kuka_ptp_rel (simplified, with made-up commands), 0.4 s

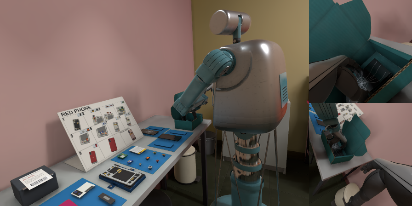R joints 1 88 -13 125 77 -40 1, 390 -328 153, 0 0 -100, 81 59 0, 96, tips 15 -12 123, 21 106 124, 4 106 125. L joints 50 -1 -85 87 6 -95 93, 418 -65 20, 2 0 -100, -98 -18 -2, 65, tips 15 -6 124, 21 -85 125, 4 -85 125. Torso joints 341. Base. Camera -271 951 433, 71 -68 -19, -70 -70 -9

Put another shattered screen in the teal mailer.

L: PTP_REL {A1 -0.04, A2 -0.09, A3 -0.04, A4 -0.11, A5 -0.04, A6 0.03, A7 0.04}
L: GRIP(71.8)
L: SET_thumb({thumb_x -0.3, thumb_y 4.7, thumb_z -0.1})
L: SET_index({index_x -0.2, index_y -5.5, index_z 0.0})
L: SET_middle({middle_x 0.0, middle_y -5.2, middle_z 0.2})
